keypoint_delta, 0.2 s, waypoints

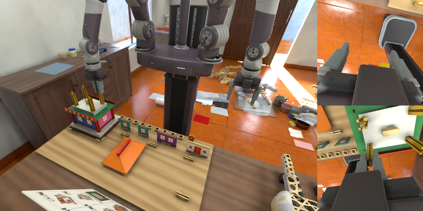R -302 412 712, 0 100 0, -91 0 42, 15. L 388 401 623, 0 100 -1, -91 1 41, 94. Base. Camera 1384, 1 58 82, 100 -1 0

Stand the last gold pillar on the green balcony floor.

R501510501486501504513501492 L500500499500499502500501502 B500500500
